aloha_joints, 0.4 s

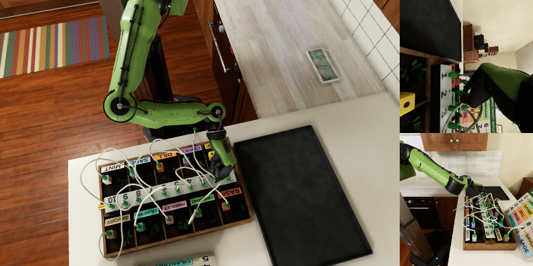R joints -23 67 113 -84 44, 351 -573 1070, -28 -67 -69, 89 -45 7, 1, tips 16 35 124, 17 57 125, 6 45 63, -10 44 56. Torso joints 875. Base. Camera 369 -821 1934, -11 42 -90, 98 20 -2
[-0.403, 1.168, 1.976, -1.474, 0.773, 0.01, 0.016, 0.035, 0.124, 0.017, 0.057, 0.125, 0.006, 0.045, 0.063, -0.010, 0.044, 0.056, 0.875, 0.000, 0.000, 0.000]

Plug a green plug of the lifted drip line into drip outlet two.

[-0.389, 1.146, 1.938, -1.438, 0.753, 0.00, 0.018, 0.052, 0.118, 0.019, 0.040, 0.118, 0.006, 0.045, 0.063, -0.010, 0.044, 0.056, 0.875, 0.000, 0.000, 0.000]
